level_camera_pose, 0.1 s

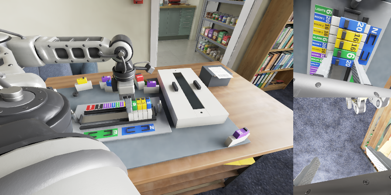R 430 112 -183, 0 100 0, -66 0 75, 110. L -67 333 356, 1 100 0, 16 0 -99, 42. Base. Head 49 40. Camera 411, 0 64 77, 100 0 0
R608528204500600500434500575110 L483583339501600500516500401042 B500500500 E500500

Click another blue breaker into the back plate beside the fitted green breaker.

R607528205500600500434500575110 L483582339501600500516500401029
